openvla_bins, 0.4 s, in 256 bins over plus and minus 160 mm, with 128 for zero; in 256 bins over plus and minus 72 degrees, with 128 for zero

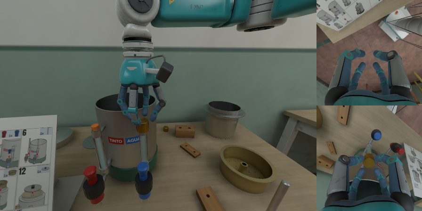R -40 24 283, 0 94 35, -98 -6 16, 37, tips 0 -25 123, 25 0 123, 0 25 123, -25 0 123. L -445 71 -9, 1 94 35, 91 -16 39, 30, tips 0 22 123, 22 0 123, 0 -22 123, -22 0 123. Base. Camera 395, 0 -93 -35

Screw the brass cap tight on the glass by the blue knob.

128 136 131 128 106 120 75 128 128 128 128 128 128 128 128 128 128 128 128 128 128 128 128 128 128 61 128 128 128 128 128 128 128 128 128 128 128 128 128 128 128
